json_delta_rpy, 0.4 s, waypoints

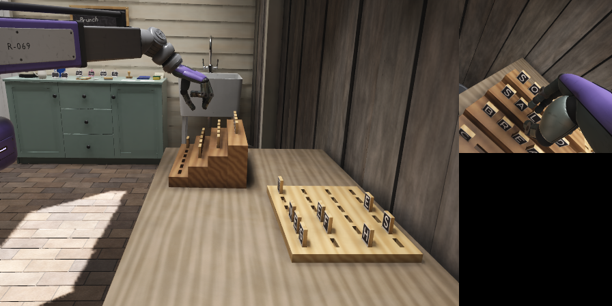R 482 625 184, 12 1 -99, 99 12 12, 20, tips 15 30 122, 24 65 123, 7 65 123, -9 31 78, -18 32 70. Base. Camera 526 -543 382, 5 96 -29, 100 -4 3

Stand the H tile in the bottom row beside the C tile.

{"arm": {"position": {"x": 81.1, "y": -127.9, "z": 4.3}, "rotation": {"roll": 0.1, "pitch": 0.2, "yaw": -1.5}, "thumb": {"thumb_x": 0.1, "thumb_y": -0.1, "thumb_z": 0.0}, "index": {"index_x": 0.0, "index_y": 0.1, "index_z": 0.0}, "middle": {"middle_x": 0.2, "middle_y": -0.2, "middle_z": 0.0}, "ring": {"ring_x": -0.1, "ring_y": -0.1, "ring_z": -1.1}, "little": {"little_x": 0.4, "little_y": 0.3, "little_z": 0.7}}, "base": {"forward": -0.1, "left": 0.0, "turn_left": 0.0}}
